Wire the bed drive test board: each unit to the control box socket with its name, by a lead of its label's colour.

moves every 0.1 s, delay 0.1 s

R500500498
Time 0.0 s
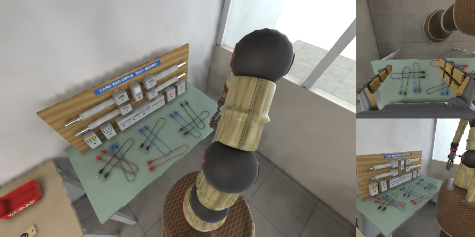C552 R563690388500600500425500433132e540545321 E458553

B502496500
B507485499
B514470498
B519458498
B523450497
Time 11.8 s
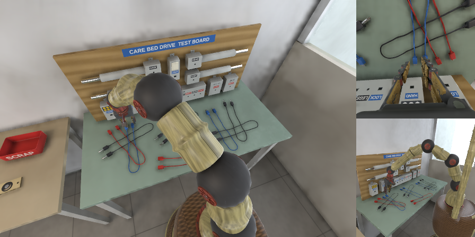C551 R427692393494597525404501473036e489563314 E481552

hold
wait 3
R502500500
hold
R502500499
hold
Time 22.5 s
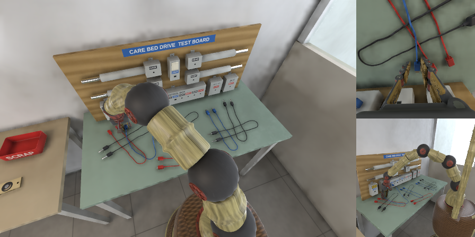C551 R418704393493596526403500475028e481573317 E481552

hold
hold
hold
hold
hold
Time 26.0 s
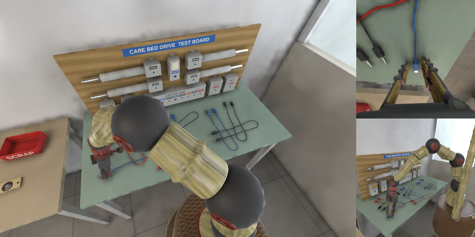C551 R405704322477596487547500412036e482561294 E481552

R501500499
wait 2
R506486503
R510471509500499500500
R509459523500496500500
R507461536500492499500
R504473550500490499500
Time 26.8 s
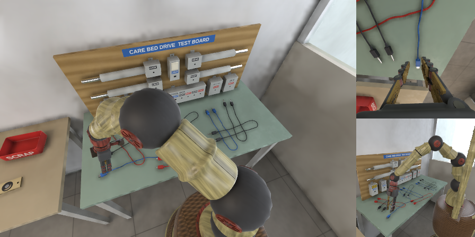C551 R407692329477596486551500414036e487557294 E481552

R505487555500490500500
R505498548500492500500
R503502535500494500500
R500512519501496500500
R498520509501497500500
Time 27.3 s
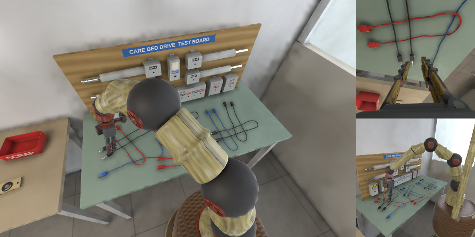C551 R409687350479596483562499421036e488560305 E481552

R498517502
hold
hold
hold
hold
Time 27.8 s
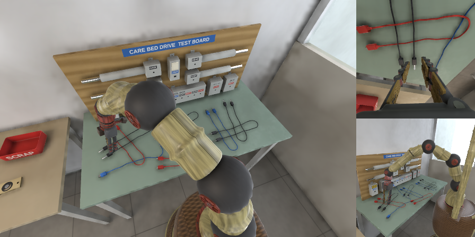C551 R408692352480596483564499423036e485564308 E481552

R497510499500501500500
R494519498500502500500
R493524497500502500500
R494520497501502501500
R496518497
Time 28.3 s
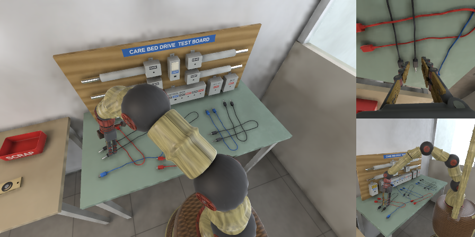C551 R406699352480597483562499422036e482567309 E481552

R498515497
R499509498500500500500
hold
hold
R502501499500500500464
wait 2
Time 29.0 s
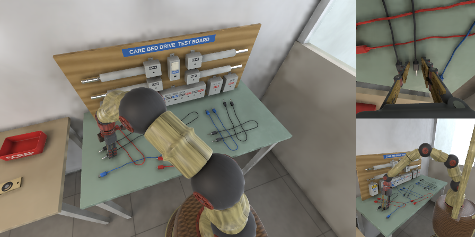C551 R404704351480597484562500421036e479570310 E481552

hold
R501500500
hold
hold
hold
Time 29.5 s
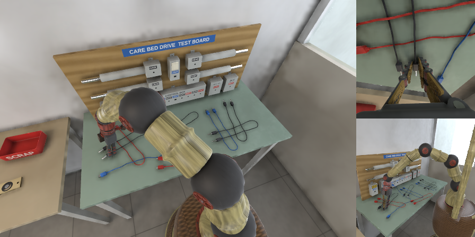C551 R404705351480597484562499421018e479570310 E481552

hold
hold
hold
hold
R507486503500502501500
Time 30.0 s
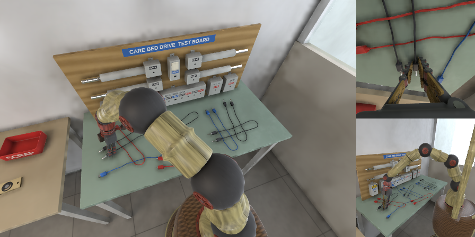C551 R404704351480597484562500421017e479570310 E481552

R512472508500504501500
R517463512500512500500
R520466512500520499500
R522466513500528500500
R524464514500534500500
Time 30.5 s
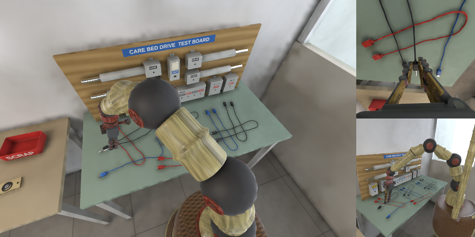C551 R411690356476596489544500410017e488562307 E481552

R526463514500537500500
R526464515500537499500
R524468514500534499500
R521473513500530499500
R519483513500523500500
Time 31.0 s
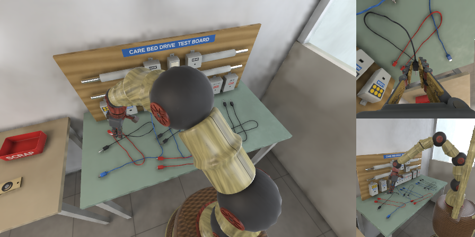C551 R423672363474596504483500401017e501549299 E481552

R520494514500517500500
R527503522500517500500
R535505530500521500500
R541506536500524500500
R543506538500525499500
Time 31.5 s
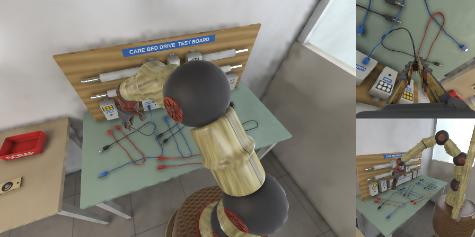C551 R437671375476596513449499414017e507546298 E481552

R543507538501526499500
R543506539501526499500
R543507538501526499500
R543507538501526499500
R538508533501523500500
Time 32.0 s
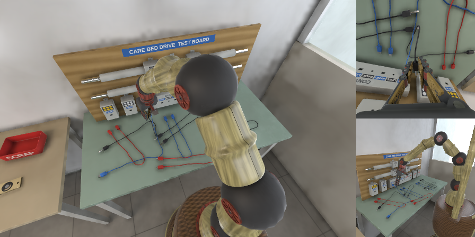C551 R458674394485597521416499445017e512547305 E481552

R531510528501519500500
R519515523500513499500
R509520520500508499500
R500522517501504499500
R497520515
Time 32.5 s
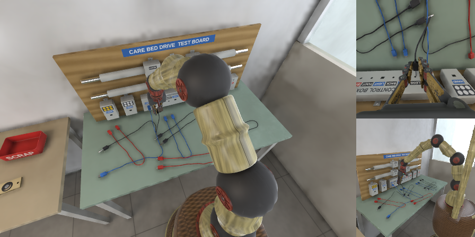C551 R469680407491597524405500468017e513552314 E481552

R497512509
hold
hold
R501500499
hold
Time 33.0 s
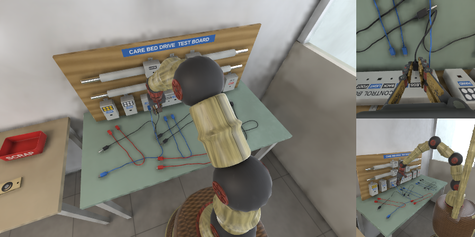C551 R468685411492596525405500469017e510556318 E481552

hold
hold
R500501505499500501500
R499501510499501501500
R498501513
R497501511
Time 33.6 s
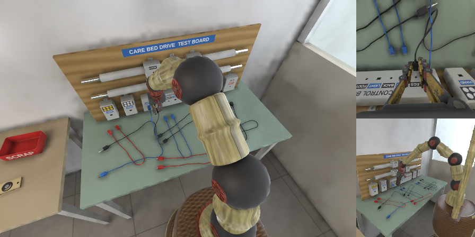C551 R468685413492597524405499469017e510557320 E481552

R497500511
R496500513
R496500515
R495500518
R494500519
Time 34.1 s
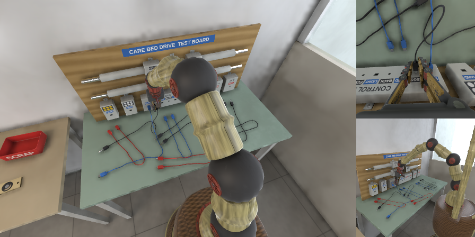C551 R466686419492597523405499470017e508560325 E481552

R493500522
R493500521
R497500511
R499500504
R501500499
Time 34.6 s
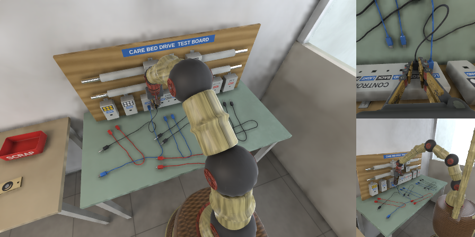C551 R464686423493597521405499469017e507563329 E481552

R502500497
hold
hold
hold
hold
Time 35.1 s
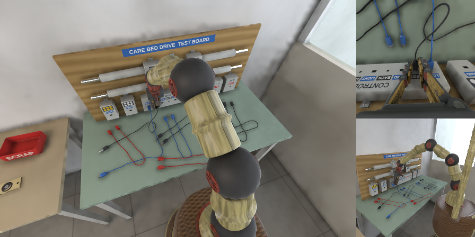C551 R465686421492597524405499469017e508562326 E481552

R501499498501501500519
R501499499
hold
hold
hold
hold
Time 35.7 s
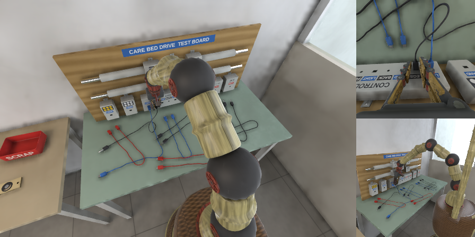C551 R465685422492597524405500470029e508561325 E481552

hold
hold
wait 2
R503488494
R505477488
R507474482500499501500
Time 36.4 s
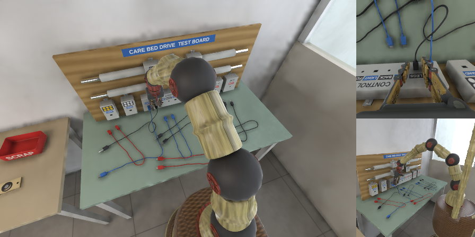C552 R466683420492597525405500470036e509560324 E481552

R511484478
R521491475500498500500
R530495473
R534506476500497500500
R531517483
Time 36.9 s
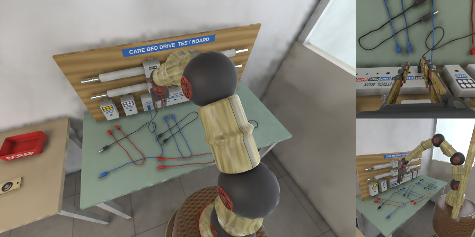C551 R475676409491596525405499468036e515551313 E481552

R520527491499498499500
R509529497
R501531501499499500500
R499529503500499500500
R500519502
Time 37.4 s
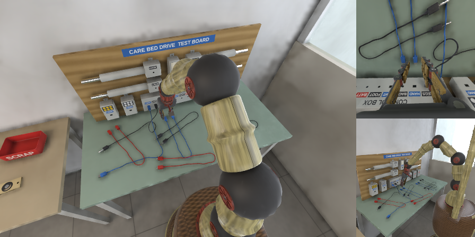C551 R481689406490597524406499465036e517553315 E481552

hold
hold
hold
hold
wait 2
R500510502
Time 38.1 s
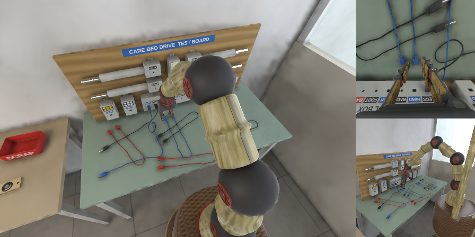C551 R481692406490597524407499464036e516555318 E481552

R499519505500501500500
R498524506
R498520505
R499517503
R500514503
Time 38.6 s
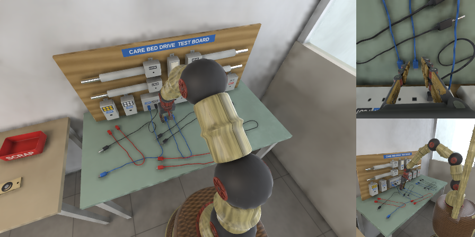C551 R480701409491597524406500465036e514560323 E481552

R500509502
hold
hold
R501500499500500500464
hold
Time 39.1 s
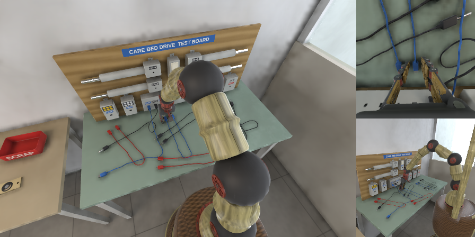C551 R480704410491597524406500465036e513563325 E481552

hold
hold
hold
hold
hold
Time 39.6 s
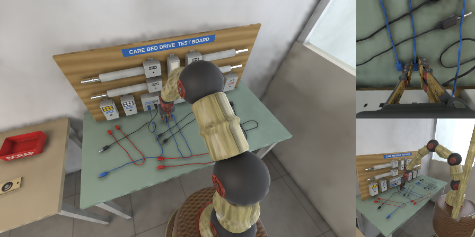C551 R480704410491597524406500465018e513563325 E481552

hold
hold
hold
R502485494
R504470489
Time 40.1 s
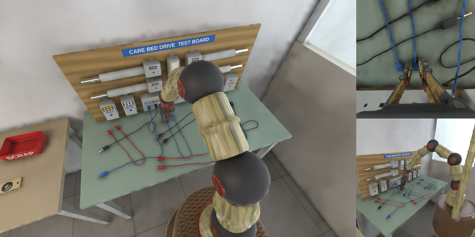C551 R480704409491597524406500465017e513563325 E481552

R502459489
R498461491
R490459494500501500500
R481458494
R467464491500501500500
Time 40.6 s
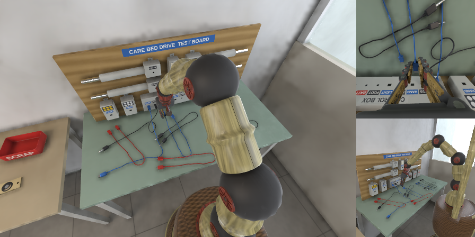C551 R478684405490596525406500466017e516553314 E481552

R455476487499501500500
R448489485
R445496485500501500500
R444501484
R445501485500501501500
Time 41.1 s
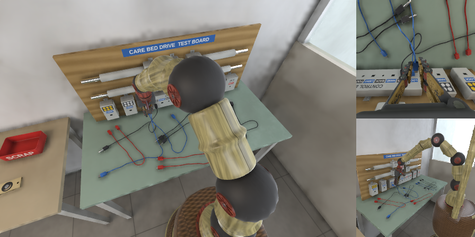C551 R454675399492597525405501468017e508550309 E481552

R450503488
R458506493500501501500
R470513501
R481518510
R491521516
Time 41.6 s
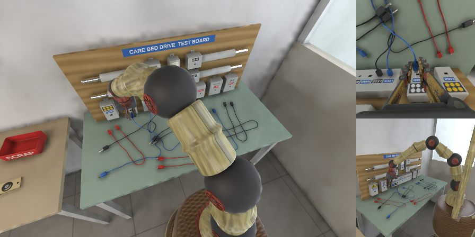C551 R432679396493597525405501469017e496556311 E481552

R495519516
R498512510
hold
R501500500
hold
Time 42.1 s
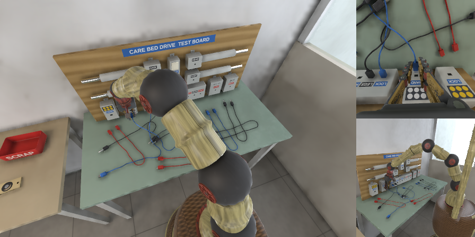C551 R429685401492597525405500469017e492562316 E481552

hold
R499500505499500500500
R497499510498500500500
R496500513
R497500511
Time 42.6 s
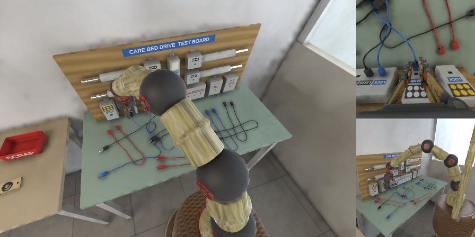C551 R428685404492597523405500469017e491564318 E481552

R498500511
R497499512
R496499515
R495499517
hold
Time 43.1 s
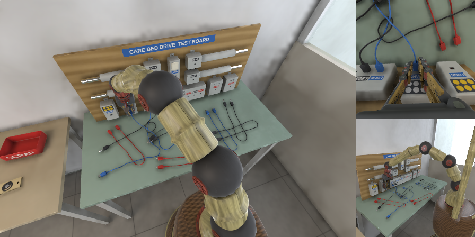C551 R427685409493598521405500469017e489568323 E481552

hold
R499500505
R501500499
R501500498
hold
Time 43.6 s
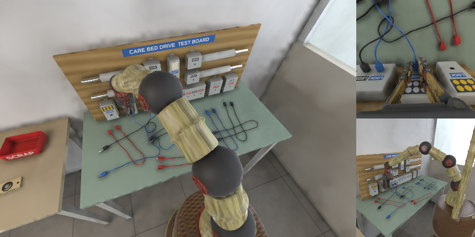C551 R427685409493597521405500469017e489568323 E481552

hold
hold
hold
R501499501500500501519
hold
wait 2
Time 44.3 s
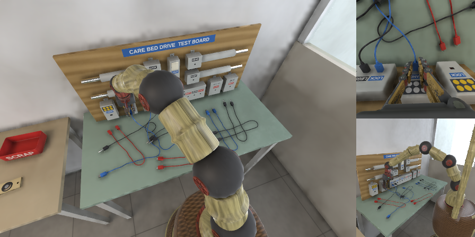C551 R427685409492597522405499469018e490567322 E481552

hold
hold
hold
R501500500
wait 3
R504487493502500500500
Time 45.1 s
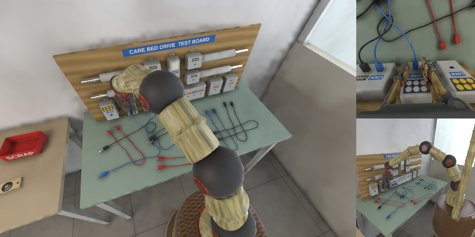C551 R427685409491597522405499469036e490567322 E481552

R508475486
R514473481502499501500
R521484481501497500500
R536493488500495500500
R550495496500494500500
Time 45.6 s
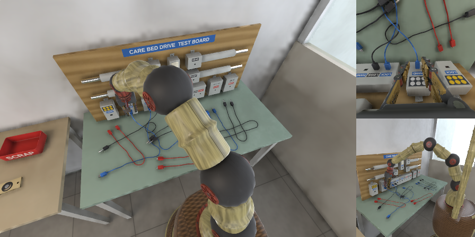C551 R432677403491596525406499467036e495558314 E481552

R561498504499494500500
R564499510499493500500
R565501514500493499500
R565501514500493499500
R565500514500493499500
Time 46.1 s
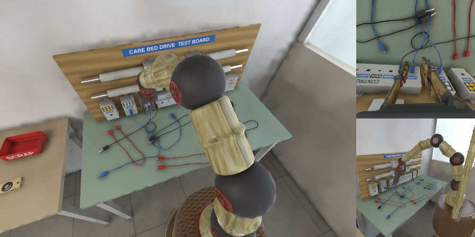C551 R460675405487596524410499456036e511551312 E481552

R564501514500493499500
R560508512500493499500
R552515510500494500500
R536523507500495500500
R519527504500496499500
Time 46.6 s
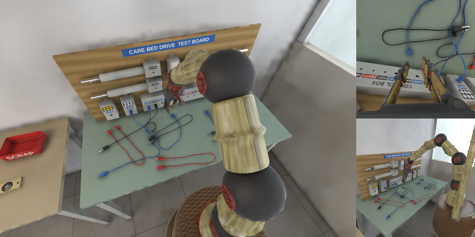C551 R491678411484596522416499445036e524550315 E481552

R507533503
R502534503
R500523502501499500500
R500508501501499500500
hold
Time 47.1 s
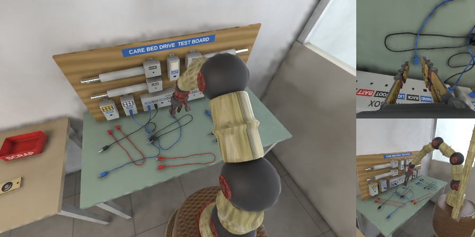C551 R496692413484597521419499442036e525557322 E481552

hold
hold
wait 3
R499501498
hold
R500500499
